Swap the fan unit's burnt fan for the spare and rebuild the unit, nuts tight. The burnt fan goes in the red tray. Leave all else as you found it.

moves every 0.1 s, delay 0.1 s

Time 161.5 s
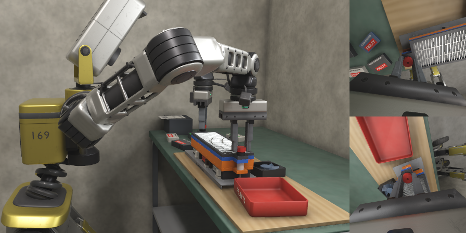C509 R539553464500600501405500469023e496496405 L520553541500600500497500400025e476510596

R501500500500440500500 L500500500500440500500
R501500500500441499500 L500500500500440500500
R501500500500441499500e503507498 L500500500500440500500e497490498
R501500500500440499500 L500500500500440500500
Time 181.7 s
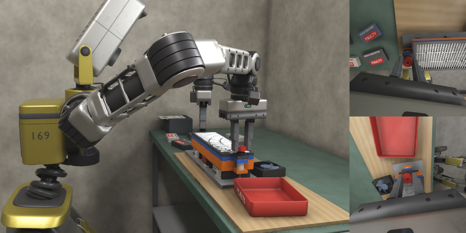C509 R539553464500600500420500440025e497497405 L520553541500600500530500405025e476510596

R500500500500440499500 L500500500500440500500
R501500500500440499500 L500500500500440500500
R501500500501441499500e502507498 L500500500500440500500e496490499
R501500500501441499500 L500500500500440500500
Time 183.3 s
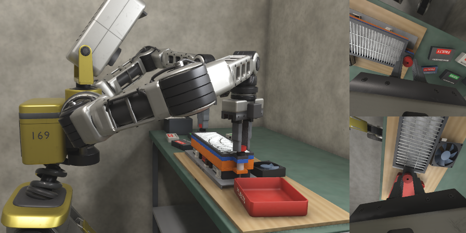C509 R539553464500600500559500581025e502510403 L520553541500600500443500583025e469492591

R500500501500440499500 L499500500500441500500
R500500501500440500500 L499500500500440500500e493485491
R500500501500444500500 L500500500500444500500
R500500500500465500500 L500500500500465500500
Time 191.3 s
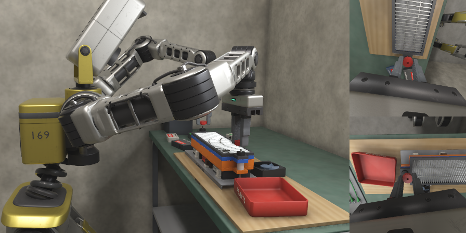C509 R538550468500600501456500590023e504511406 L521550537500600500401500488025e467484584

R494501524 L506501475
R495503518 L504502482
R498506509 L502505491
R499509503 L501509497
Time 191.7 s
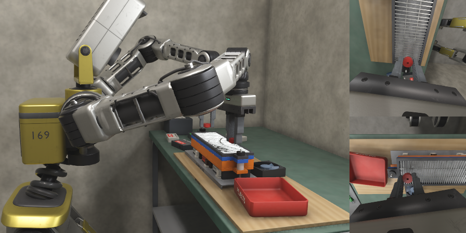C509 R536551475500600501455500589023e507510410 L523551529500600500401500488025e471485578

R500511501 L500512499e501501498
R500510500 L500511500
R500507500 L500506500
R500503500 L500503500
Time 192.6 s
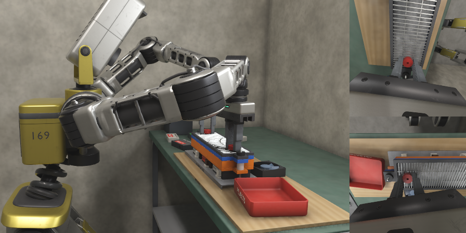C509 R536555476500600501455499589038e507512410 L523555529500600500401500488027e472486578

hold
hold
R500497500 L500496500
R500493500 L500489500500501500500
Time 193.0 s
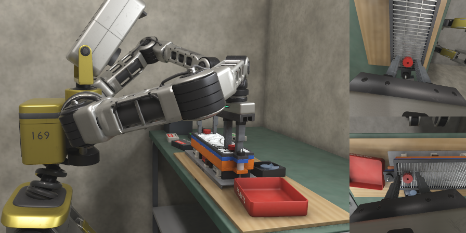C509 R536554476500600501455499589040e507512410 L523554529500600500401500488040e472486578

R501483498500501500540 L500485498500507500540
R503471495500502500540e496485502 L501486495500518500540
R509462487500505500540 L502490490500532500540
R516458477500508500530 L504496486500545500528
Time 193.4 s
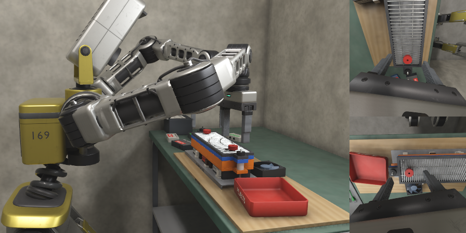C509 R539541472500600501460499592098e506507410 L523549526500600500403500523107e473486577

R521463469500511500500e489482496 L504500484500553500500e512512493
R522471467500512500500e488482496 L504500483500557500500e512511491
R518481472500510500500e491487497 L504500482500558500500e513512491
R512493482499506500500e495492498 L505500482500557500500e513513490
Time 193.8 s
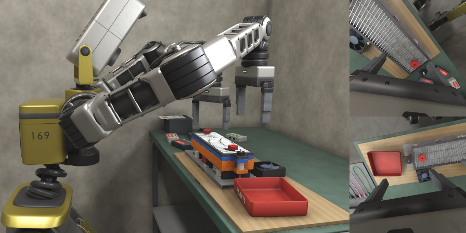C509 R547530459500600501475499597110e501500409 L525549518500600500453500588108e478491574

R506499491499503500500e497495499 L504501482500557500500e512513489
L504500483500558500500e511513489
L504500483500558500500e511513488
L504500482500557500500e510511486
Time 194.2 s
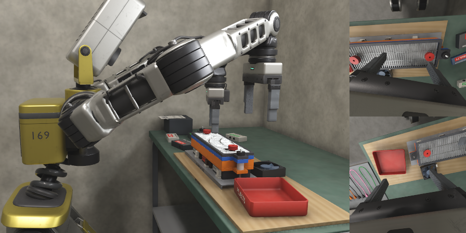C509 R548530458500600500476500597110e501499409 L527549511500600500536500593108e483497569

L504500482500557500500e509511486
L504500483500557500500e508510485
L504503485500551500500e507510487
L503507488500541500500e506510490
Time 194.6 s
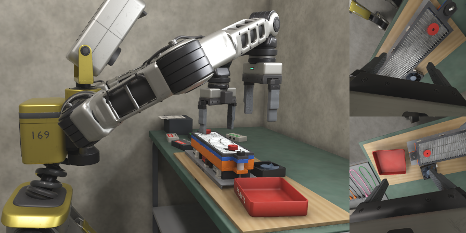C509 R548530458500600500476500597110e501499409 L529549504500600500588500548108e487502563

L502514492500527500500e505510495
L501523496500513500500
L500528499
L500530500
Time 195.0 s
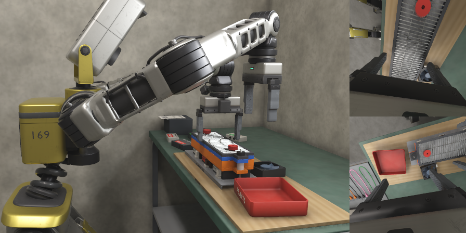C509 R548530458500600500476500597110e501499408 L529558502500600500597500524108e489507562

L500526500
L500518500500500500500
L500510500
hold
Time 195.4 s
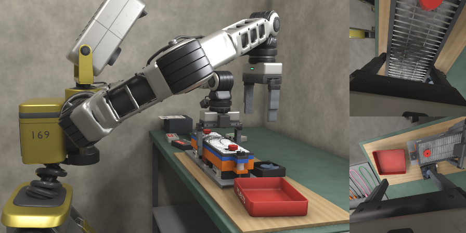C509 R548530458500600500476500597110e501499408 L529566502500600500597500524108e491511563

hold
hold
L500500500500500500477
hold
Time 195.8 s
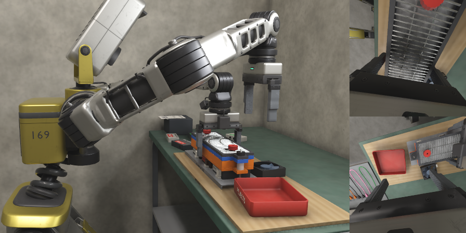C509 R548530458500600500476500597110e501499408 L529567502500600500597500524090e491511563

hold
L500500500500500500492
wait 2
L500498500
L500496500
L500492500
L500488500
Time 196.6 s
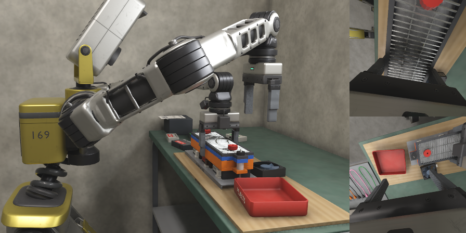C509 R548530458500600500476500597110e501499408 L529566502500600500597500524090e491511563

L500485500e496490499
L500482500
L500481500
L500481500
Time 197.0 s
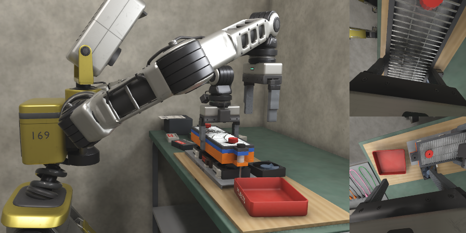C509 R548530458500600500476500597110e501499409 L529559502500600500597500524090e489507562

L500482500
L500482500
L500484500
L500488500
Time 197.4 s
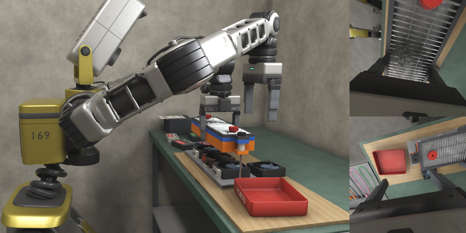C509 R548530458500600500476500597110e501499409 L529552502500600500597500524090e488504561

L500491500
L500494500
hold
L500498500
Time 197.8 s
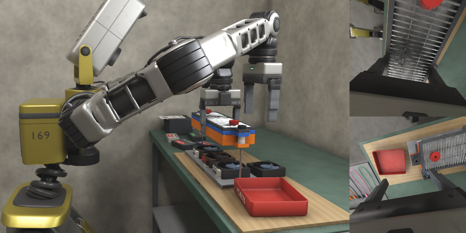C509 R548530458500600500476500597110e501499409 L530549502500600500597500524090e488503560

hold
hold
L499499502
L498499505
L497499511
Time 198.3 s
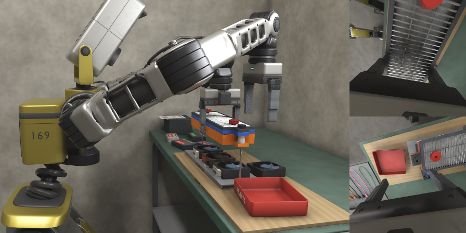C509 R548530458500600500476500597110e501499409 L529549504500600500597500524090e488503561

L496499516e496497517
L495499522e494497523
R500500500 L494499527e493498526
L492499532e491499530
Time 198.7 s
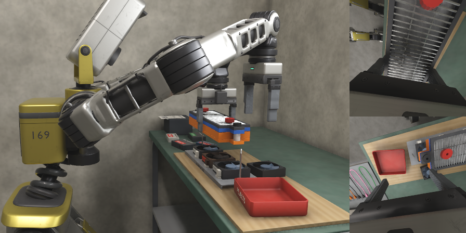C509 R548530458500600500476500597110e501499408 L527549514500600500597500524090e486503571

L491498534e489500532
L491498535e487501532
L492499535e486502530
L492499535e485502529
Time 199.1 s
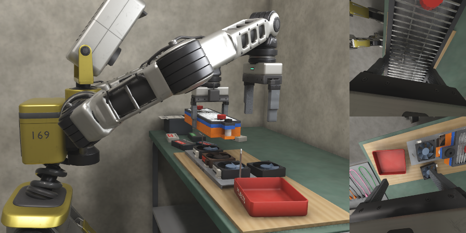C509 R548530458500600500476500597110e501499409 L523549529500600500597500524090e480503585

L492498535e484502528
L492498535500500500500e483503527
R499500502500500500481 L492499535e482503526
R496500510 L491499535
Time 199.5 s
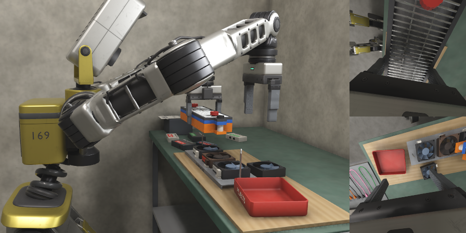C509 R548530459500600500476500597093e501499409 L519549544500600500597500523090e473505597

R492500519 L491499535
R487500530 L492499535
R484499538 L492499534
R483499541 L492498532
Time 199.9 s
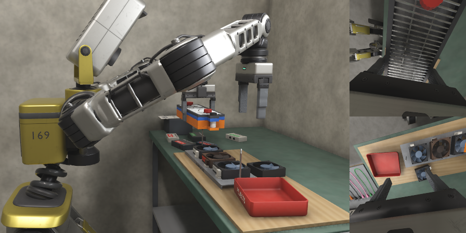C509 R542530472500600500476500597091e503497414 L516549559500600500597500523090e465508606

R483500541e505491523 L493498529e482503515
R483503541e504491524 L494499524e485501512
R483506541e505493525 L495499518
R483517540e507499524 L497499512
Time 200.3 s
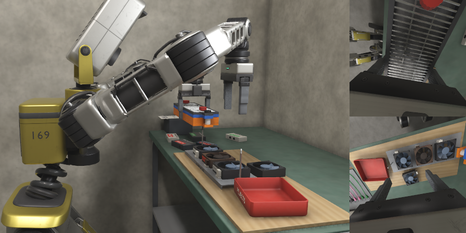C509 R535531488500600500476500597091e505494425 L513549568500600500597500524090e458509612

R484528538e508504522 L499499507
R488538531 L500499503
R492542522
R495542511
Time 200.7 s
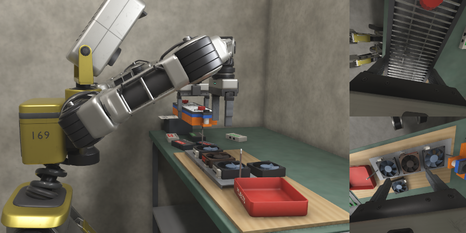C509 R530549502500600500476500597091e509498433 L513549570500600500597500524090e457509613

R498538503
R500528500
R500517499
R500507500
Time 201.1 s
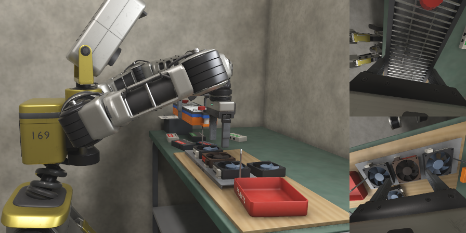C509 R529559502500600500476500597091e511503432 L513549570500600500597500524090e457509613

R500502500
hold
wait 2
R500503500500500500497
R500507500e500500500
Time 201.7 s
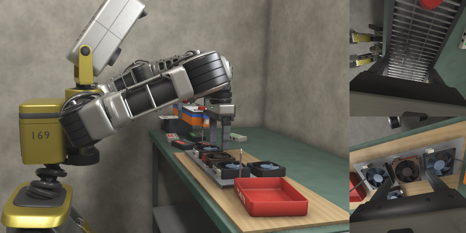C509 R529560502500600500476500597088e512503432 L513549570500600500597500524090e457509613

R500514500e501502500
R500518500
R500520500
R500518500
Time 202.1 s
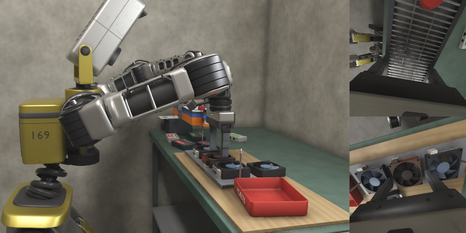C509 R530567503500600500476500597088e513506432 L513549570500600500597500524090e457509613

R500513500
R500507499
R500503500
R500501500
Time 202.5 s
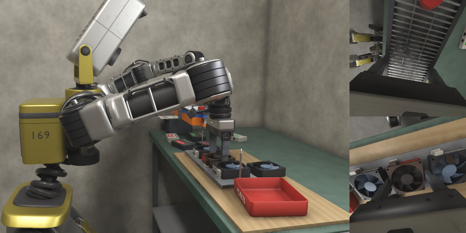C509 R530571502500600500476500597088e513507432 L513549570500600500597500524090e457509613

hold
R500499500500500500460
R500499500500500500460
R500500500501500500460
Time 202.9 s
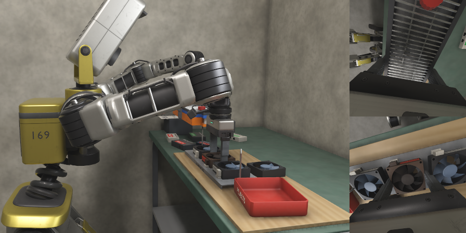C509 R530571502500600500476500597079e513507432 L513549570500600500597500524090e457509613

R500500500500500500490
R500500500500500500490
R500500500500500500490
hold
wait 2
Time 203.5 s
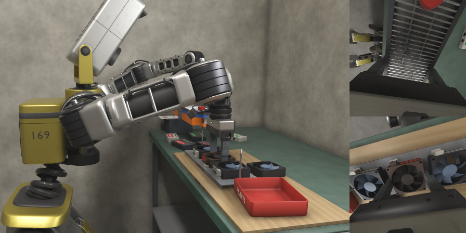C509 R530571502500600500476500597079e513508432 L513549570500600500597500524090e457509613

hold
R499493500
R499485500
R500472500 L499498500
R500462499
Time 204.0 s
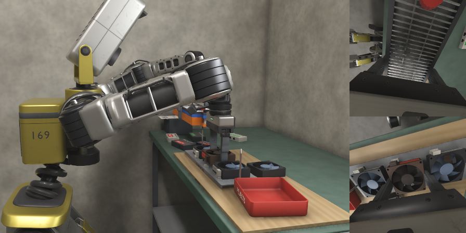C509 R530565502500600501476499597079e512505432 L513549570500600500597500524090e457509613

R501456496e491480498
R503457491
R506465479500502500500 L500499500
R510477467500503500500
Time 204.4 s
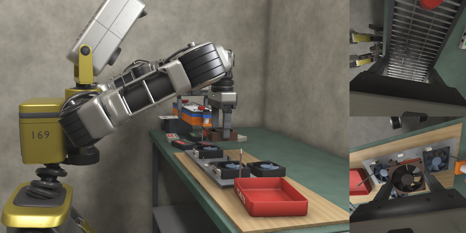C509 R532546496500600501478499598079e509498429 L513549570500600500597500524090e457509613

R513489457500503500500
R515497452500503500500
R516500450500504500500e488507465
R516500450499504500500e487506468
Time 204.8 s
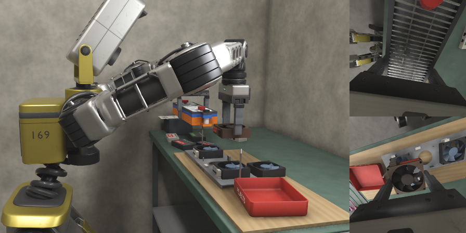C509 R537545478500600501482499598079e505501414 L513549570500600500597500524090e457509613

R515500450499504500500e487508470
R515500450500503500500e487510472
R516500450500503500500e487510475
R515500451499504500500e488510478
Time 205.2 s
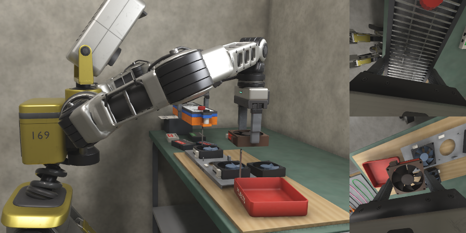C509 R545545454500600501488499599079e499505402 L513549570500600500597500524090e457510613

R515500453499504500500e489508482
R513500458500503500500
R509499470500502499500
R505499483
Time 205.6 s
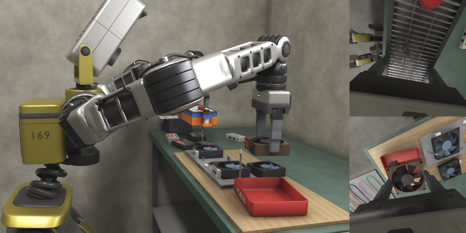C509 R550545438500600501492499600079e495508395 L513549570500600500597500524090e457509613

R502499493499501500500
R501500498
hold
hold
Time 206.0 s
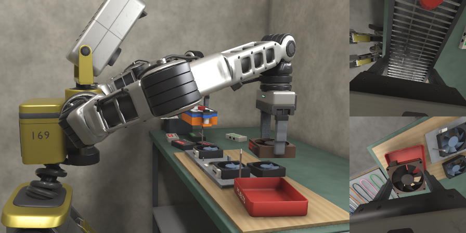C509 R550545437500600500493500600079e495508395 L513549570500600500597500524090e457509613

hold
R500506501
R500514501
R500527500
R500538499
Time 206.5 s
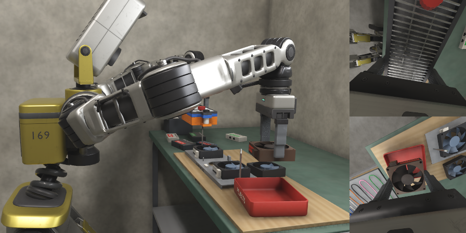C509 R551549437500600500493500600079e495511394 L513549570500600500597500524090e457509613

R500544500
R500543500e498512494
R499534500
R499524500
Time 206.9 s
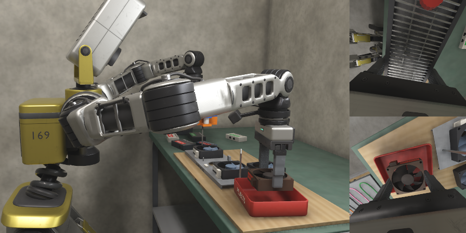C509 R551567437500600500493500600079e495516391 L513549570500600500597500524090e457509613

R499515500
R500508500500500500513
R500503500
hold
